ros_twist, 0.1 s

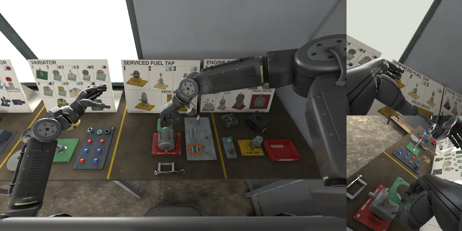R 456 10 189, -7 -15 -99, 4 99 -15, 1, tips 14 28 91, 16 46 93, 5 37 57, -8 35 50, -18 34 46. L 504 255 299, 38 -90 -22, -92 -35 -17, 81, tips 13 10 103, 18 -89 104, 3 -89 105, -11 -90 102, -24 -88 86. Base. Head 0 53. Camera 128 1 675, 60 0 -80, 0 -100 0

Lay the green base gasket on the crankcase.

right_twist: {linear: {x: -0.001, y: -0.005, z: -0.005}, angular: {x: 0.00, y: 0.00, z: 0.00}}
right_gripper: {position: 0.000}
right_thumb: {thumb_x: 0.000, thumb_y: 0.000, thumb_z: 0.000}
right_index: {index_x: 0.000, index_y: 0.000, index_z: 0.000}
right_middle: {middle_x: 0.000, middle_y: 0.000, middle_z: 0.000}
right_ring: {ring_x: 0.000, ring_y: 0.000, ring_z: 0.000}
right_little: {little_x: 0.000, little_y: 0.000, little_z: 0.000}
left_twist: {linear: {x: 0.000, y: 0.000, z: 0.000}, angular: {x: 0.00, y: 0.00, z: 0.00}}
left_gripper: {position: 0.081}
left_thumb: {thumb_x: 0.000, thumb_y: 0.000, thumb_z: 0.000}
left_index: {index_x: 0.000, index_y: 0.000, index_z: 0.000}
left_middle: {middle_x: 0.000, middle_y: 0.000, middle_z: 0.000}
left_ring: {ring_x: 0.000, ring_y: 0.000, ring_z: 0.000}
left_little: {little_x: 0.000, little_y: 0.000, little_z: 0.000}
cmd_vel: {linear: {x: 0.000, y: 0.000}, angular: {z: 0.00}}
head: {pan: 0.00, tilt: 0.00}
